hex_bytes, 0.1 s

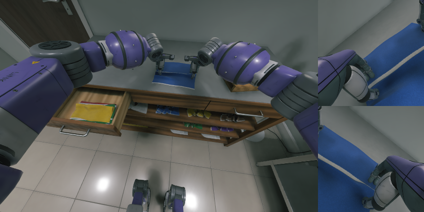R 195 410 503, 0 100 1, 14 -1 99, 38, tips 15 22 124, 21 73 125, 4 76 125, -13 74 122. L 11 410 533, 1 100 2, -19 2 -98, 27, tips 16 -27 124, 21 -69 125, 4 -70 125, -13 -67 122. Base. Head 8 56. Camera 1225, 0 83 56, 100 0 0

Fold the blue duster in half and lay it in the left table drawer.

800800800800800800FFF8048437DF8007CB7F38007D97F58007DC801803806801800800800B5A8037D77F7800818800800800800800820800800800800800800
